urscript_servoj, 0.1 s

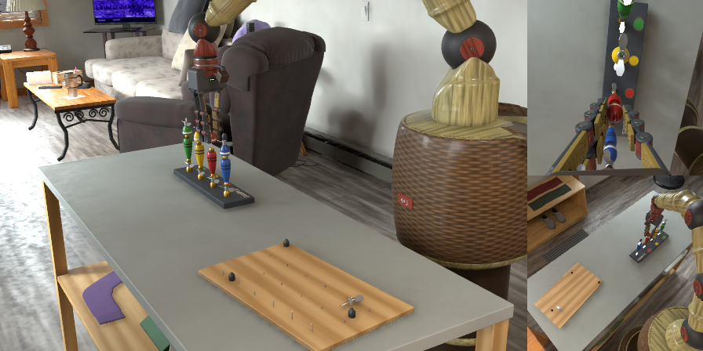R joints 31 29 27 75 0 50 45, 595 -341 170, -1 0 -100, -97 -24 1, 23. Torso joints 287. Base. Camera 1149 1339 628, -37 -88 -31, -92 39 -3
servoj([0.5450, 0.5001, 0.4663, 1.3102, 0.0004, 0.8678, 0.7826])
rq_move(210)
set_torso([0.287])
set_base([0.000, 0.000, 0.0000])

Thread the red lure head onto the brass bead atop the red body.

servoj([0.5465, 0.5077, 0.4769, 1.3138, 0.0054, 0.8421, 0.7778])
rq_move(255)
